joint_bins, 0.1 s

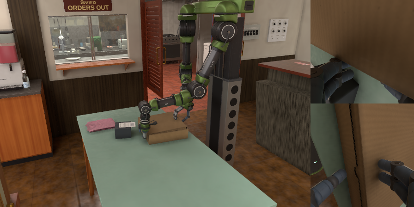R joints -63 -19 112 8 -96 68, 253 2 81, 52 -4 -85, 85 -7 52, 50, tips 0 -34 145, 12 33 146, -12 33 147. L joints -11 18 63 0 -81 -84, 549 36 44, -6 -64 -76, 7 76 -64, 25, tips 0 21 145, 12 -21 147, -12 -20 147. Torso joints 753. Base. Camera 1014 1479 805, -34 -88 -34, -93 37 -2

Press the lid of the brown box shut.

128 128 127 128 129 128 97 128 128 128 128 128 128 128 128 128 128 128 128 128 128 128 50 128 128 128 128 128 128 128 128 128 128 128 128 128
